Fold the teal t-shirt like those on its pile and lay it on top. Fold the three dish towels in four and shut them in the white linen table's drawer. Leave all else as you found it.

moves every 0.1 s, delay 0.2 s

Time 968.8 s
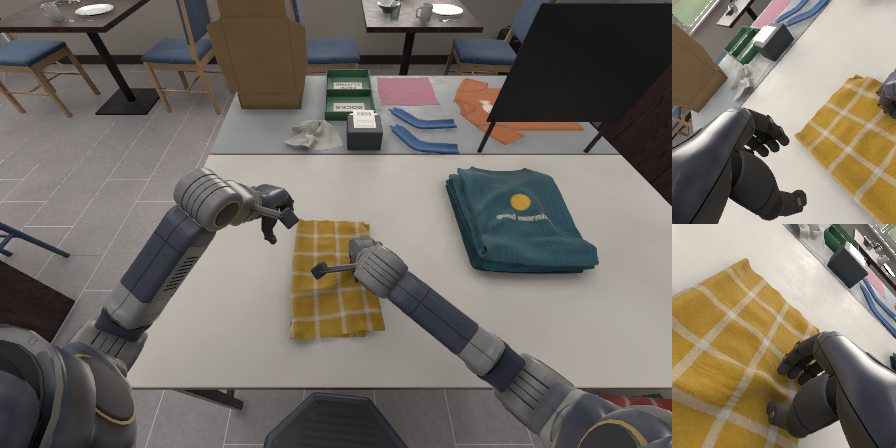C553 R512654333500600502492498600032t516528622i521573625m504576624r487575622l473578610e577626263 L469622342501600503470503405056t515489624i521418626m504418626r488417622l472414609e410616275 E505552

Rt499496502
Rm500498500r500497500l500497500
Rt499496501m500499500r500499500l500499500
Rt499492501i500503500m500502500r500504500l500504500
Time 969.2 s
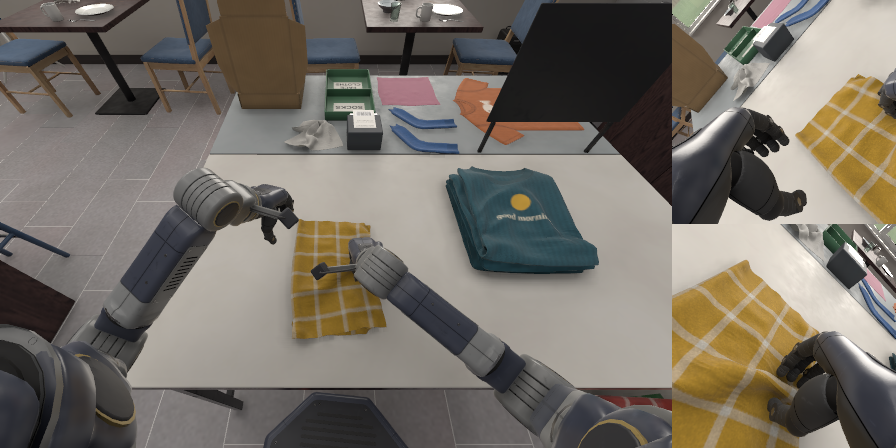C553 R512654334499600502492498600028t516529623i521571625m504573625r487569622l473571610e577626263 L469622342501600503470503405056t515489624i521418626m504418626r488417622l472414609e410616275 E505552

Rt499489501i500505500m500504500r500508500l500508500
Rt500489501i500506500m500504500r500508500l500508500
Rt500489502m500503501
Rt500490501
Rt500490501r500501500
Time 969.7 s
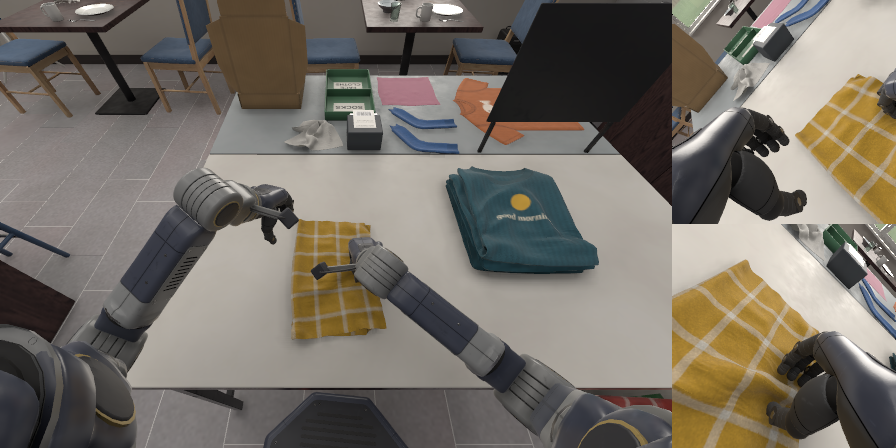C553 R512654334499600502492498600037t515523623i521575625m504575625r487575622l473577610e577626263 L469622342501600503470503405056t515489624i521418626m504418626r488417622l472414609e410616275 E505552

Rt500495501i500499501m500498500r500499500
Rt500503500i500499500m500499500r500495500l500495500
Rt501512499i500496500m500498500
Rt501519497i500492499m500496499
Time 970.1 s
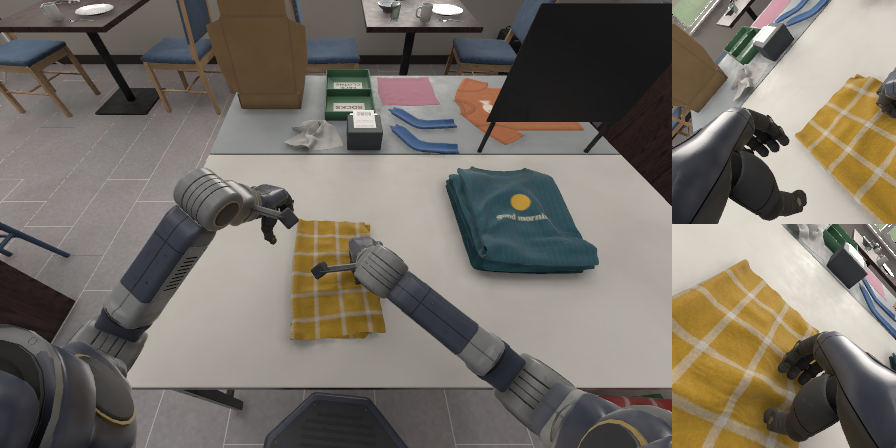C553 R512654334499600502492498600045t515517624i521577625m504576625r487577622l473579610e577626263 L469622342501600503470503405056t515489624i521418626m504418626r488417622l472414609e410616275 E505552

Rt502519496i500492499m500495499r500498500
Rt501514497i500492499m500494499r500497500l500497500
Rt500504499i500496499r500495500l500495500
Rt499497501i500498500r500495500l500495500
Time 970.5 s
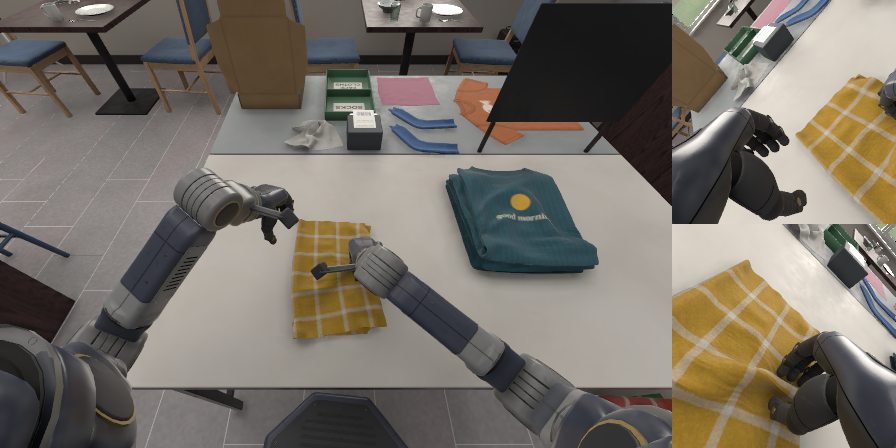C553 R512654333500600502492498600023t516533622i521570625m504572624r487572622l473574610e577626263 L469622342501600503470503405056t515489624i521418626m504418626r488417622l472414609e410616275 E505552

Rt499494502i500500501r500496500l500496500
Rt499494502i500501501m500500501
Rt500495502r500499500
Rt500493502i500502501m500501501r500503500l500503500
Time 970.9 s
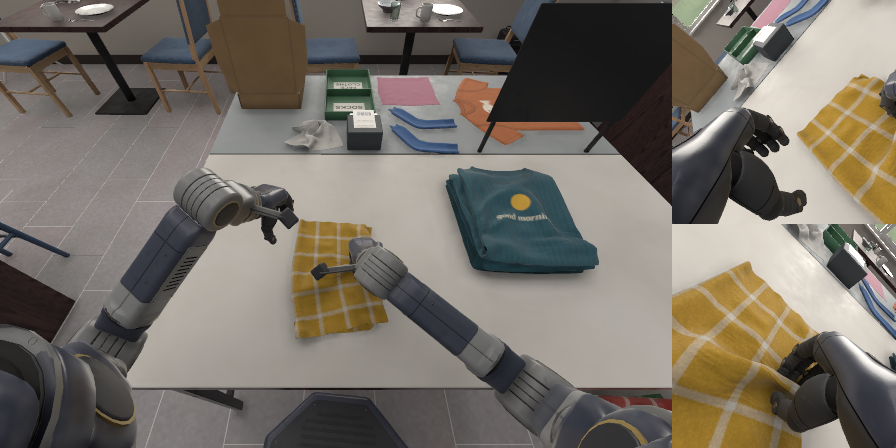C553 R512654333500600502492498600018t516535622i521567624m504569624r487566622l472569610e577626263 L469622342501600503470503405056t515489624i521418626m504418626r488417622l472414609e410616275 E505552

Rt500490502i500503501m500502501r500505500l500505500
Rt500490502r500505500
Rt500490501i501503500
Rt499491501i501503500m499502500
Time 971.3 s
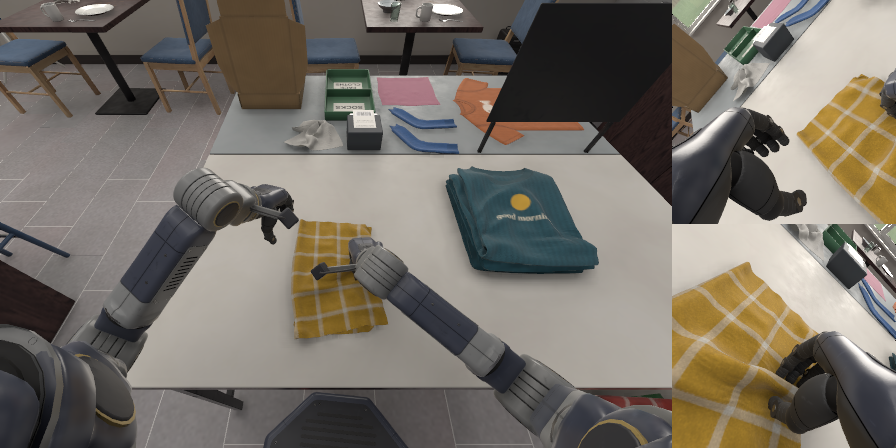C553 R512654334499600502492498600024t515530623i521568625m504569625r487569622l472571610e577626263 L469622342501600503470503405056t515489624i521418626m504418626r488417622l472414609e410616275 E505552

Rt499491501
Rt500495501i500499500m500499500r500498500l500499500
Rt500503500i500497500r500494500l500495500
Rt501512497i499493498m500496499
Rt502520495i499490498m500495499
